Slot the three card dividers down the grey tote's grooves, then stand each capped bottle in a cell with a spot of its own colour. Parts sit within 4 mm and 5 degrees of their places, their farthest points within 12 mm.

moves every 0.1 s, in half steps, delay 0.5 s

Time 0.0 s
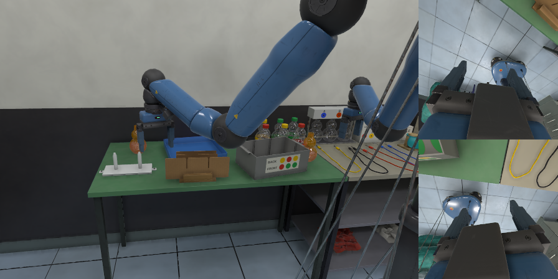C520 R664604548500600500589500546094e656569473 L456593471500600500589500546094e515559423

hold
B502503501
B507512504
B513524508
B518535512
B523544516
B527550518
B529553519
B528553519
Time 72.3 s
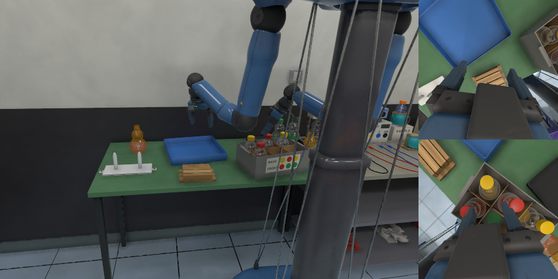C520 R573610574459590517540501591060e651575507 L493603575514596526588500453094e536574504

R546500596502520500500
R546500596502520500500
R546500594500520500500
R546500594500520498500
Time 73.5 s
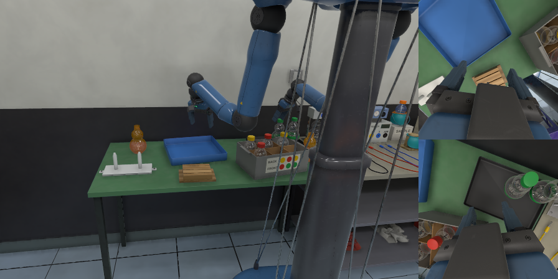C520 R604611640472590533577501563060e643565544 L493603575514596526588500453094e536574504

R512498522502506498500
R503498506502502500500
hold
hold
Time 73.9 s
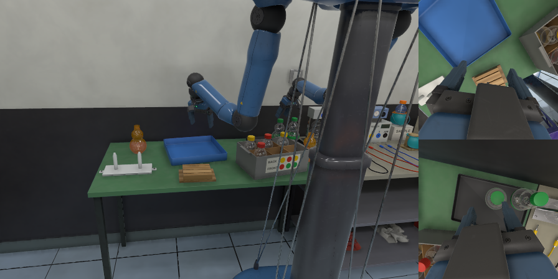C520 R613611657476590537585501553060e643558556 L493603575514596526588500453094e536574504

hold
hold
R493524507
R488546516
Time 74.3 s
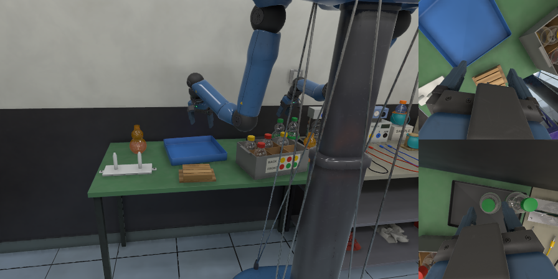C520 R615611662478590538586500550060e643554562 L493603575514596526588500453094e536574504

R492552511
R497546505500500500471
R500530500
R500512500
hold
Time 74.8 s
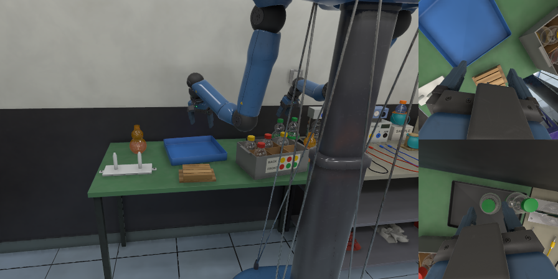C520 R614615663478590538586500550060e642551564 L493603575514596526588500453094e536574504

hold
hold
hold
hold
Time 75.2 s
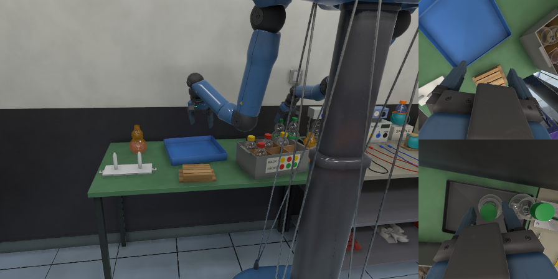C520 R613623665478590538586500550060e641549567 L493603575514596526588500453094e536574504

hold
hold
R500474500
R500444500
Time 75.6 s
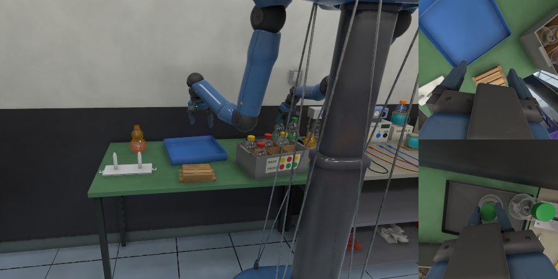C520 R613624664478590538586500550035e641548567 L493603575514596526588500453094e536574504

R500418500
R500402498
R500394498
R500396498
R497398492
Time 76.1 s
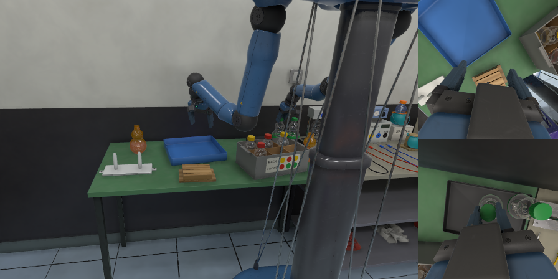C520 R613620665478590538586500550034e642549566 L493603575514596526588500453094e536574504

R495404479
R485434448
R479464418
R474486401
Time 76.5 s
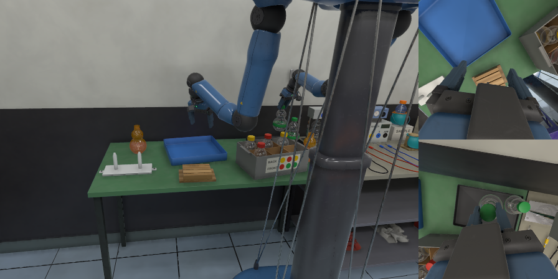C520 R613598664478590538586500550034e642552564 L493603575514596526588500453094e536574504

R473496397
R473502397
R474502399
R474502399
